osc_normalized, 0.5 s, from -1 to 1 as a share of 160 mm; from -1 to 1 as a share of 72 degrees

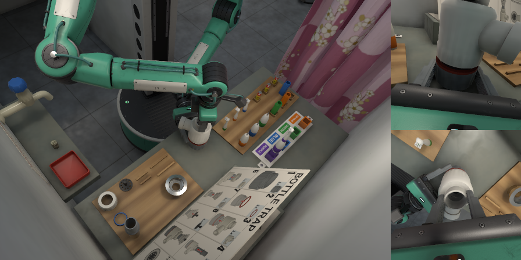R 541 -175 932, -1 -1 -100, 87 -49 0, 41. L 538 -174 820, 97 -22 -8, -22 -98 1, 71. Base. Camera 887 -514 1696, -37 34 -86, 52 85 11

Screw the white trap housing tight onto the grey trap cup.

[0.001, 0.000, -0.001, 0.002, -0.007, -0.810, 0.37, 0.000, 0.000, 0.000, 0.000, 0.000, 0.000, -0.18, 0.000, 0.000, 0.000]
